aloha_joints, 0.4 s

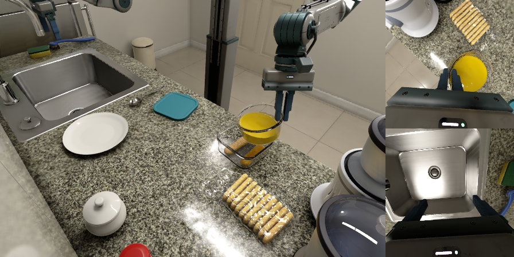R joints 48 0 68 0 -116 0, 725 -239 174, 0 0 -100, 0 -100 0, 110. L joints 3 66 88 52 -81 37, 504 696 145, 19 24 -95, 63 -78 -6, 8. Torso joints 916. Camera 1007 868 526, -53 -52 -67, -71 71 1
[0.060, 1.148, 1.533, 0.910, -1.406, 0.651, 0.08, 0.838, 0.002, 1.182, 0.002, -2.017, 0.000, 1.00, 0.916]

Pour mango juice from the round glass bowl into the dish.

[0.208, 0.988, 1.549, 0.580, -1.674, 0.565, 0.00, 0.836, 0.003, 1.186, 0.004, -2.019, 0.000, 1.00, 0.916]
